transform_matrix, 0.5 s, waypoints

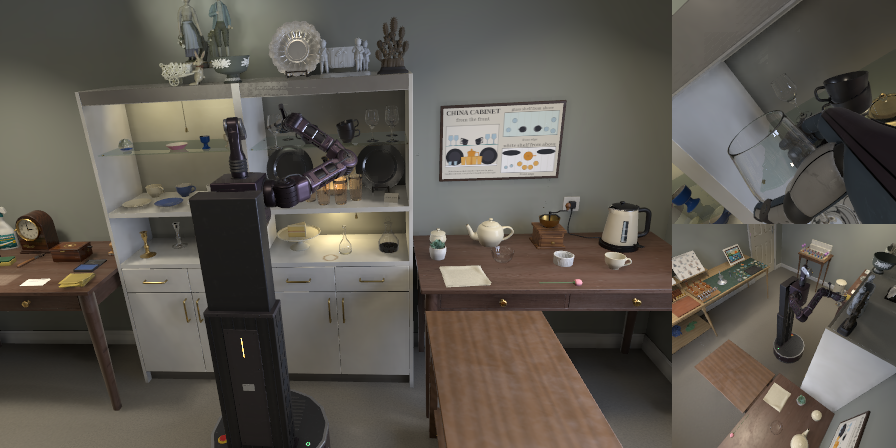R 484 -23 1495, 31 92 -25, 95 -32 0, 53, tips 11 7 105, 17 74 105, 3 72 105, -11 66 102, -23 68 92. Base. Camera -1554 -587 1790, 93 14 -35, 13 -99 -6
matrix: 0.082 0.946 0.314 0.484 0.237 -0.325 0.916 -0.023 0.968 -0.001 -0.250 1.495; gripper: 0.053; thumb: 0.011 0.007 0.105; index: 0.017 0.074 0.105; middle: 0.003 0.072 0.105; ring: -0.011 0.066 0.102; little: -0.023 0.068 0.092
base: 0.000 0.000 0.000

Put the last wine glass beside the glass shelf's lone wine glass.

matrix: 0.082 0.946 0.313 0.485 0.234 -0.324 0.917 -0.029 0.969 -0.002 -0.248 1.495; gripper: 0.039; thumb: 0.014 0.041 0.098; index: 0.017 0.052 0.103; middle: 0.003 0.060 0.103; ring: -0.011 0.064 0.102
base: -0.004 0.006 0.015
